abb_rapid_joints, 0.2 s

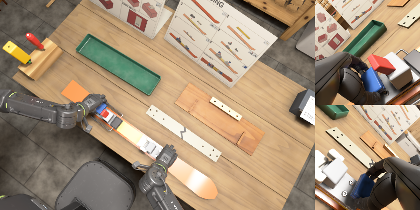R joints 101 53 -117 123 47 -63 85, 501 -180 67, 0 -1 -100, 100 0 0, 44, tips 13 11 104, 18 67 105, 4 68 106, -11 59 102, -23 62 92. L joints 78 53 -89 122 43 -74 75, 503 164 66, 1 0 -100, -100 1 -1, 44, tips 13 -13 104, 17 -69 105, 3 -69 105, -10 -62 102, -23 -63 92. Torso joints 650. Base. Camera 474 -148 972, 20 12 -97, 58 -81 2
T_ROB_R: MoveAbsJ [101.5,52.7,-116.6,122.8,46.8,-63.2,84.8], vmax, fine, tool0;
T_ROB_R: g_MoveTo 44.1;
T_ROB_R: Set_thumb [12.7,10.7,104.4];
T_ROB_R: Set_index [18.4,67.1,105.3];
T_ROB_R: Set_middle [3.8,67.7,105.5];
T_ROB_R: Set_ring [-10.8,59.5,102.1];
T_ROB_R: Set_little [-22.8,61.5,91.9];
T_ROB_L: MoveAbsJ [78.1,53.3,-89.3,122.2,43.1,-74.2,75.2], vmax, fine, tool0;
T_ROB_L: g_MoveTo 43.9;
T_ROB_L: Set_thumb [12.5,-12.6,104.5];
T_ROB_L: Set_index [17.2,-68.9,105.3];
T_ROB_L: Set_middle [3.1,-69.4,105.2];
T_ROB_L: Set_ring [-10.2,-62.2,102.5];
T_ROB_L: Set_little [-23.0,-63.5,91.8];
Set_torso [649.9];
Set_base [0.0,0.0,0.0];

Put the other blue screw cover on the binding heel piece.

T_ROB_R: MoveAbsJ [100.9,49.7,-116.5,124.3,46.0,-65.2,88.9], vmax, fine, tool0;
T_ROB_R: g_MoveTo 28.8;
T_ROB_R: Set_thumb [16.0,42.8,95.4];
T_ROB_R: Set_index [17.5,47.8,101.3];
T_ROB_R: Set_middle [3.9,54.6,102.5];
T_ROB_R: Set_little [-22.8,61.4,91.9];
T_ROB_L: MoveAbsJ [79.0,53.1,-91.2,123.9,42.6,-74.7,77.4], vmax, fine, tool0;
T_ROB_L: g_MoveTo 29.0;
T_ROB_L: Set_thumb [14.9,-45.7,94.5];
T_ROB_L: Set_index [17.0,-46.1,100.4];
T_ROB_L: Set_middle [3.6,-58.5,103.4];
T_ROB_L: Set_ring [-10.3,-62.0,102.4];
T_ROB_L: Set_little [-22.9,-63.8,91.8];
Set_base [-0.1,0.1,0.0];
